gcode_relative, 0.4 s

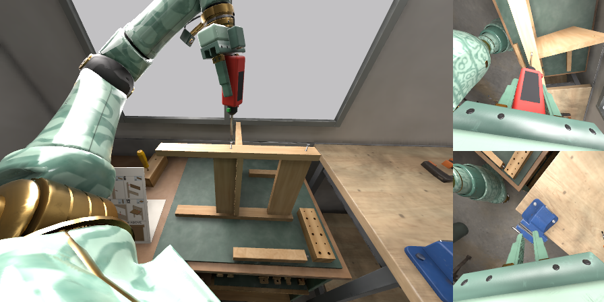R 554 -319 423, -9 0 -100, 100 -1 -9, 18. L 435 278 529, -4 -34 -94, 99 10 -8, 42. Base. Head 38 39. Camera 123 53 646, 61 48 -63, 62 -79 0

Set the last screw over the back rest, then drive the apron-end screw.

T2 G91 G1 X0.3 Y-1.8 Z-3.0 A0.0 B0.0 C0.0 S31.9
